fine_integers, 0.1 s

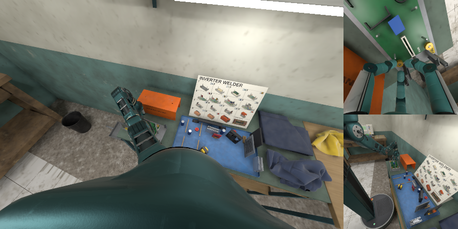R 471 345 53, -4 18 -98, -29 94 18, 22, tips 0 -19 152, 17 10 153, -17 10 152. Base. Camera 98 15 754, 53 10 -84, 19 -98 0
47122,34548,5302,4587,-30832,-2820,2242,0,-1928,15234,1691,976,15257,-1708,986,15226,0,0,0

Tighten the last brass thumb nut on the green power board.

47142,34477,5324,4585,-30833,-2820,2237,0,-1894,15176,1650,995,15231,-1701,1024,15222,0,-1,0
